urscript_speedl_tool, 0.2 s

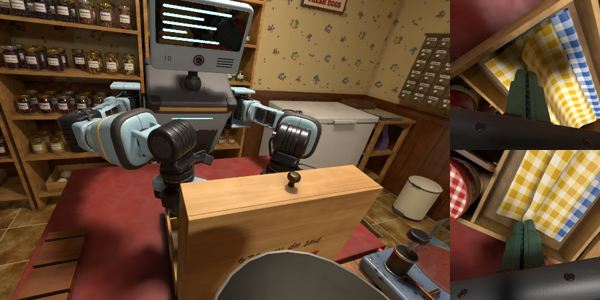R -49 385 369, 15 99 -3, 89 -15 -44, 1. L 155 394 432, -10 99 -12, -41 -15 -90, 2. Base. Camera 468, 5 45 89, 99 -11 0

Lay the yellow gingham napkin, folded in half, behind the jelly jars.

speedl(in_tool([0.026, -0.029, 0.042, 0.26, 0.23, 0.00]), a=5) # right
rq_move(255) # right
speedl(in_tool([-0.026, -0.031, 0.034, 0.22, -0.23, 0.00]), a=5) # left
rq_move(255) # left
set_base([0.000, 0.000, 0.00])
